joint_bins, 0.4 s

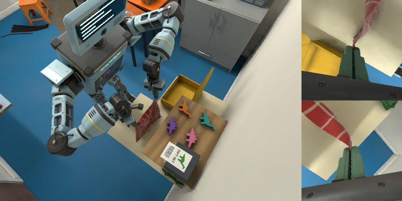R joints 110 47 -78 126 78 -95 -164, 452 -185 1034, 31 1 -95, 82 -50 26, 2. L joints 143 23 -115 117 93 -55 -163, 447 31 1032, 29 -20 -94, -93 -27 -23, 2. Torso joints 446. Base. Camera 742 -372 1936, -30 35 -89, 80 60 -3

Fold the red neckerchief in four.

112 124 116 110 89 151 117 0 114 113 110 107 95 138 129 6 129 128 128 128
